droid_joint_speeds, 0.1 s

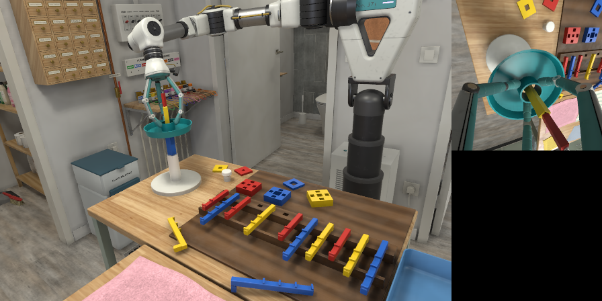R joints 87 82 -93 80 -70 73 116, 523 -476 1063, 19 31 -93, 49 79 37, 37, tips 0 -19 198, 24 15 199, -24 15 199. Torso joints 475. Base. Camera 1140 267 1339, -71 -59 -38, -61 79 -7

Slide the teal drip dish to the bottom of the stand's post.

[-0.15, -0.03, -0.05, 0.00, -0.01, -0.18, -0.03, 0.87, 0.000, 0.000, 0.000, 0.000, 0.000, 0.000, 0.000, 0.000, 0.000, 0.000, 0.000, 0.000, 0.00]
